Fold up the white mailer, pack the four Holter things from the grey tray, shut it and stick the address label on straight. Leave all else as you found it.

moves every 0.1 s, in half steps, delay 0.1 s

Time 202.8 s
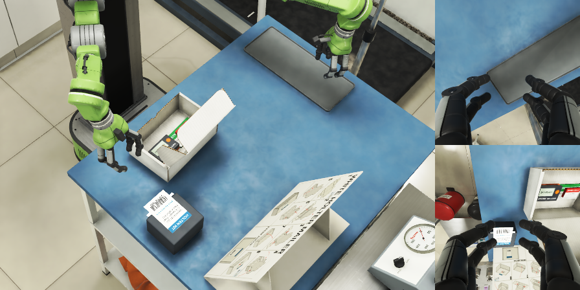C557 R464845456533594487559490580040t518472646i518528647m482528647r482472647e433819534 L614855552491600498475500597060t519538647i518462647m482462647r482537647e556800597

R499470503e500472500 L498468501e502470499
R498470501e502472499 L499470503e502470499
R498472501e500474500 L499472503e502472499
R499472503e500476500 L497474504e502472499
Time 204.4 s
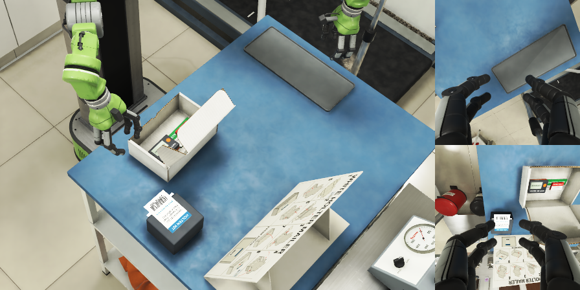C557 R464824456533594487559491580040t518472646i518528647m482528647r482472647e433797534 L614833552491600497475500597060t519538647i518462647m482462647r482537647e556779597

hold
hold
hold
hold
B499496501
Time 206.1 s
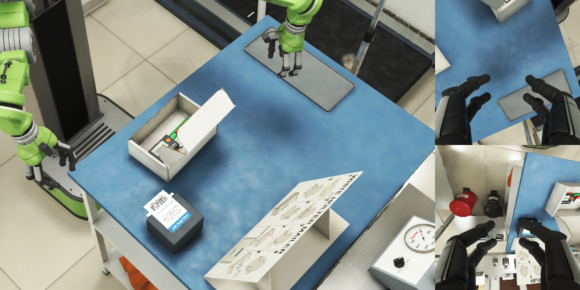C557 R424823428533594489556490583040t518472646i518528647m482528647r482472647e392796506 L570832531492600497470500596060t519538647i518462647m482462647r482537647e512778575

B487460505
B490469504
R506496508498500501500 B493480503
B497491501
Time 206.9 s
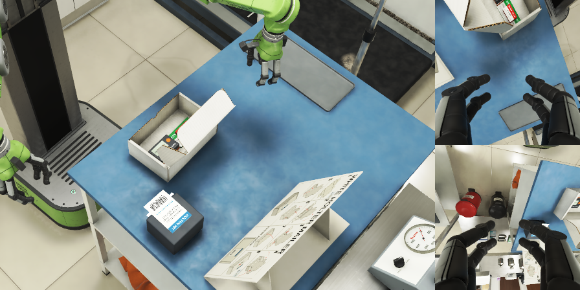C557 R413823419533594488554491583040t518472646i518528647m482528647r482472647e377796495 L557833525491600497469500595060t519538647i518462647m482462647r482537647e495778566

hold
hold
hold
hold
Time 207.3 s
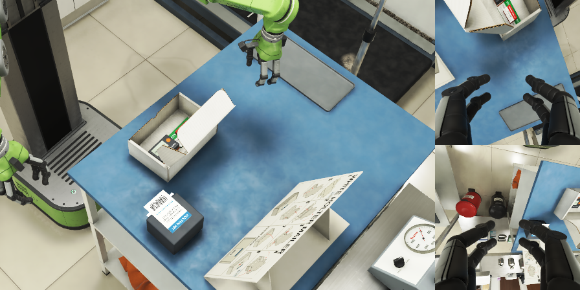C557 R412823419533594489555491583040t518472646i518528647m482528647r482472647e377796495 L556832524492600497469500595060t519538647i518462647m482462647r482537647e495778565

hold
hold
R539512517514504491500t500505500i500495500m500495500r500506500e510506488 L494528487t500499500i500501500m500501500r500499500e500498500
R578526529529508482500e518506482 L487556469503500501500t500493499i500509499m500509499r500491499
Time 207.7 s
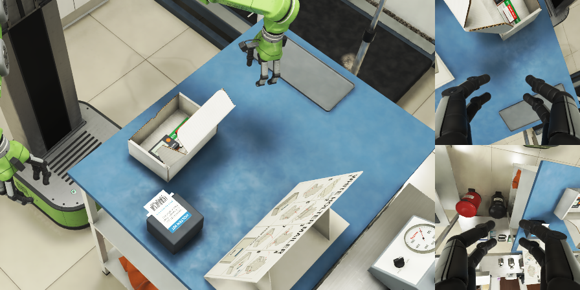C557 R413823419534594489555490583040t518472646i518528647m482528647r482472647e377796495 L556833524492600497469500595060t519538647i518462647m482462647r482537647e495778565

R602536535537510475500i500495500m500495500 L481564456t500497500i500502500m500502500r500498500
R604536532537510475500t500505500i500495500m500495500r500504500 L479546452t500495499i500507499m500507499r500493499
R603534534537510475500t500506498i500491497m500491497r500510497 L469524450t500501500i500498500m500498500r500502500
R602534537537512475500t500501500i500498500m500498500r500502500e513502489 L461508457e481514476
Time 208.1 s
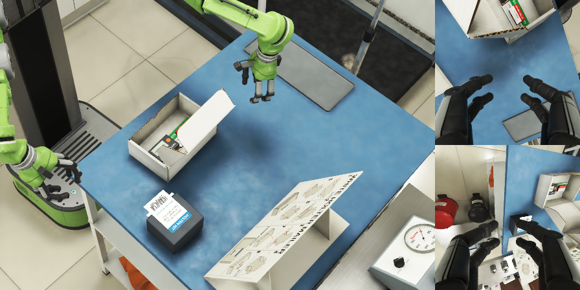C557 R434831426547588509556462573027t518478646i518521646m482522647r482479647e380797492 L553844515490600499469498595049t519533646i518468646m482467646r482532646e495779560

R602532540537512475500t500504499i500494498m500494498r500507498 L469498473m500497501
R602532540537512475500t500509497i500487495m500486495r500513495
R602534537534512474500t501500500i500499500m500499500r500501500
R602536537534512474500t500496501i500506502m500506502r500493502
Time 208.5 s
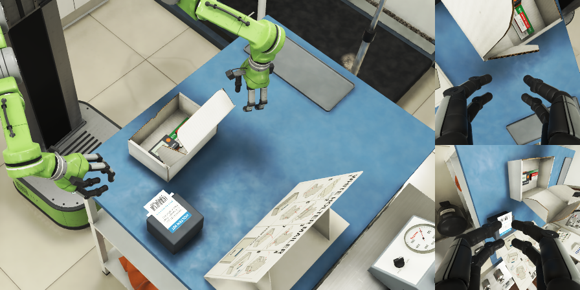C557 R455837434562574526553436555009t518486644i518511643m482511643r482490643e385798489 L548845510491600498469499595053t519535646i518465646m482465647r482534646e492781557

R604536536536512474500t500494503
R602536537535512476500
R595534536533510477500i500502501m500502501
R585530532530510479500
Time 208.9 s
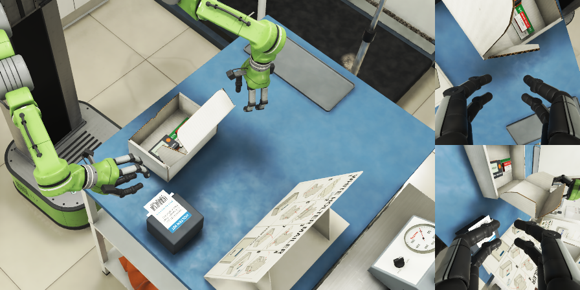C557 R477845442575555538545417533024t518480647i518519646m482520646r482480646e391802486 L549845510491600498469499595053t519535646i518465646m482465647r482534646e492781557

R558520523521508483500
R528510513511506490500
R510500506
hold
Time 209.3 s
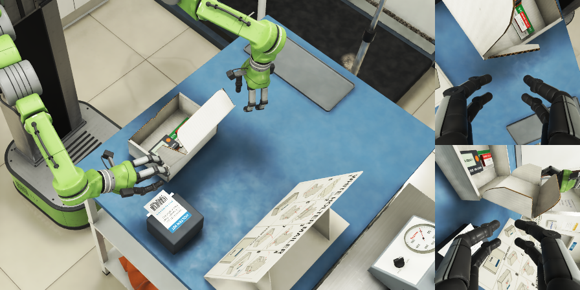C557 R487848445581542541538409519024t518480647i518520646m482520647r482480646e396804484 L549845510491600498469499595053t519535646i518465646m482465647r482534646e492781558

hold
hold
hold
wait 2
R496498502
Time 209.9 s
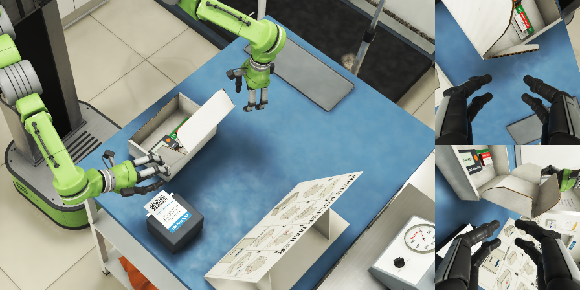C557 R488848446581542541538409519024t518480647i518520646m482520647r482480646e396805484 L549845510491600498469499595053t519535646i518465646m482465647r482534646e492781557

hold
hold
hold
R504498522 L472498484
R513498540 L450496466
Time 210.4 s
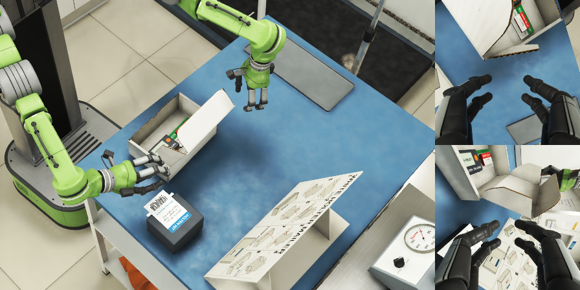C557 R487848445581542541538409519024t518480647i518520646m482520647r482480646e396805484 L549845510491600498469499595053t519535646i518465646m482465647r482534646e492781558

R518498547 L447496464
R522496541 L459494471
R524498535 L468496475
R523500533 L473496480
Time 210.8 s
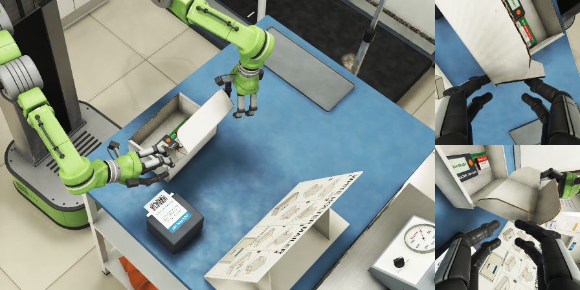C557 R491848453581542541538409519024t518480647i518520646m482520647r482480646e396807490 L540844503491600498469499595053t519535646i518465646m482465647r482534646e487782555

R504498531 L468494498495500498500
R484498530 L460492519489500496500e459550535
R470500530e477514527 L458492532485500496500e457558548
R467502529e478516524 L459492535485500496500e460552546
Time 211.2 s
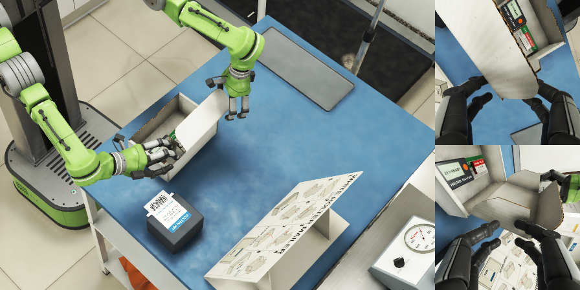C557 R492848459581543541538409519023t518480647i518519646m482520647r482480646e394808494 L534843501493600495469502595054t519535647i518465646m482465647r482534646e481787557

R468508526i500501501 L463498534485502496500
R472510525 L466502530485502496500
R474512524501500502500i500501501 L468508526484502499500
R473514522i500501500 L469512528480504501500
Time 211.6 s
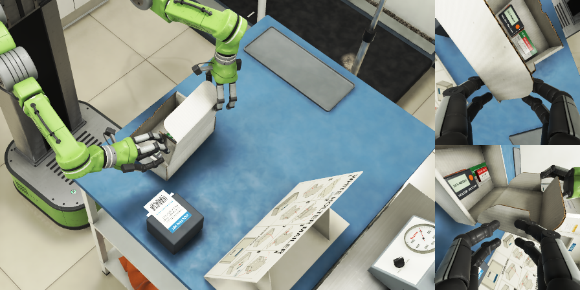C557 R486849464581542540538409519024t518480647i518520647m482520647r482480646e389811500 L526843507497599484470515594055t519535647i518464646m482465647r482534646e472798567

R473514522499500503500i500501500 L469516528474506501500
R473516522 L469518528470508501500i500502501
R474518524499500503500 L471522527470510501500t499499500
R475520521497500504500 L473524527470512503500
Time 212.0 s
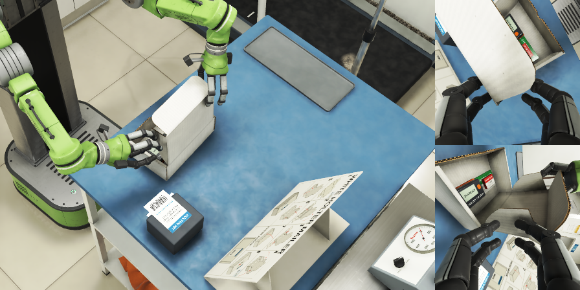C557 R481853468580544540539410519024t518480647i518520647m482520647r482480646e385813505 L521845512496594467474531591055t519535647i518464646m482465647r482534646e464807578

R478520519496500506500 L477528522470514503500
R477522518495500509500 L480530519472516502500
R479524517496500511500 L481532516472518502500i500503499
R479526517494498512500i500501500 L483534515472520502500t501500500
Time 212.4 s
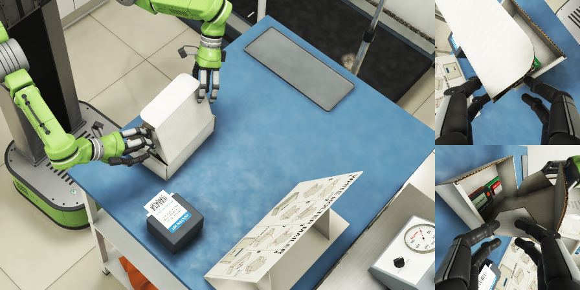C557 R476857472579548539543412521024t518480647i518520647m482520647r482480646e382814509 L516850515491586449482549585055t518535647i518464647m482465647r482534646e457814587

R480524514493498512500 L486536513472522502500i500503499
R481526511493500512500 L487536511474524501500
R483528511494500514500 L490536507474526501500
R484528508494500514500 L491534504479524502500i500504500
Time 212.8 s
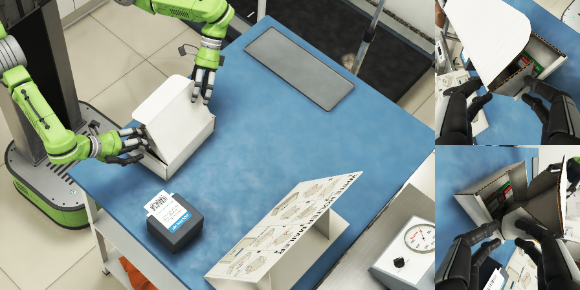C557 R472863474574556537550417525024t518480647i518520647m482520647r482480646e380814512 L513857517481574436493564576055t518535647i518464647m482465647r482534646e456819591

R491518504 L496522502487516500500
hold
hold
L496500502
